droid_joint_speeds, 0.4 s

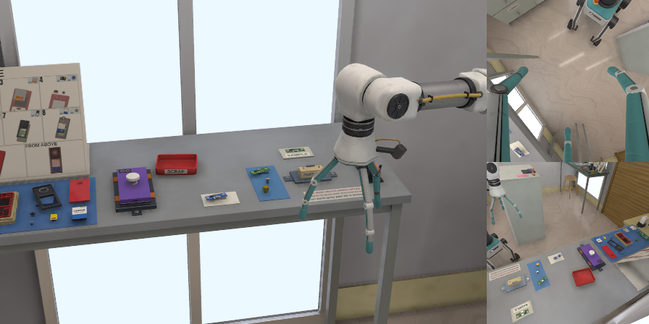R joints 110 21 -86 96 102 -98 -14, 604 6 136, 0 0 -100, 0 100 0, 175, tips 0 -96 200, 83 48 200, -83 48 200. Torso joints 254. Base. Camera -94 1010 901, 63 -63 -46, -70 -71 0

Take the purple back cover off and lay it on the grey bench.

[0.02, 0.04, 0.02, 0.09, 0.01, 0.00, 0.06, 0.00, 0.000, 0.000, 0.000, 0.000, 0.000, 0.000, 0.000, 0.000, 0.000, 0.000, 0.222, 0.029, -0.013]
